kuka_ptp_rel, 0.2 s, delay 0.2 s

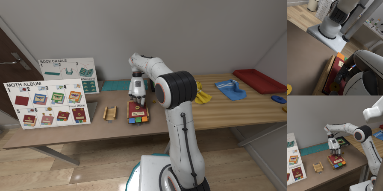R joints -23 29 79 -42 137 146, 490 203 57, 1 -1 -100, -99 -11 -1, 9, tips 24 45 154, 25 87 156, 9 62 90, -14 60 80, -31 59 73. Torso joints 304. Base. Camera 23 162 594, 71 4 -70, 6 -100 0

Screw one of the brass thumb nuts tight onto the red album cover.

PTP_REL {A1 -5.01, A2 -2.27, A3 3.54, A4 -8.92, A5 -3.44, A6 -15.55}
GRIP(12.8)
SET_thumb({thumb_x -0.3, thumb_y -1.0, thumb_z 0.1})
SET_index({index_x -0.1, index_y 1.5, index_z 0.4})
